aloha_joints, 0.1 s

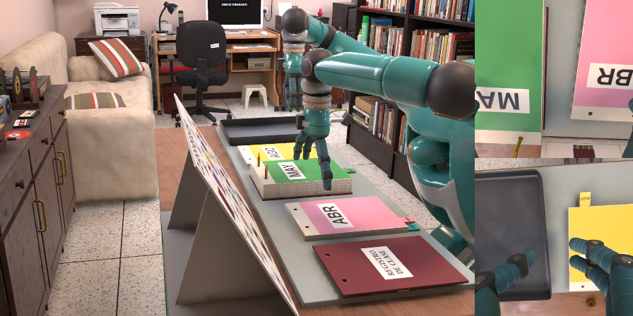R joints 119 101 -62 122 117 -103 -31, 392 -310 139, 0 0 -100, 10 99 0, 36, tips 0 -27 145, 12 26 147, -12 26 147. L joints 133 55 -84 100 -70 88 158, 489 64 80, 0 0 -100, 10 100 0, 126, tips 0 92 134, 12 -90 136, -12 -91 136. Torso joints 358. Base. Camera 932 1011 488, -26 -90 -34, -96 27 0
[2.330, 0.955, -1.472, 1.742, -1.225, 1.538, 2.749, 1.00, 0.000, 0.092, 0.134, 0.012, -0.090, 0.136, -0.012, -0.091, 0.136, 2.083, 1.757, -1.086, 2.124, 2.035, -1.796, -0.538, 0.28, 0.000, -0.027, 0.145, 0.012, 0.026, 0.147, -0.012, 0.026, 0.147, 0.358, 0.000, 0.000, 0.000]

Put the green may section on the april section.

[2.344, 0.822, -1.466, 1.639, -1.228, 1.536, 2.782, 1.00, 0.000, 0.091, 0.134, 0.012, -0.090, 0.136, -0.012, -0.090, 0.136, 2.084, 1.757, -1.085, 2.124, 2.036, -1.795, -0.538, 0.28, 0.000, -0.027, 0.145, 0.012, 0.025, 0.147, -0.012, 0.027, 0.147, 0.358, 0.000, 0.000, 0.000]
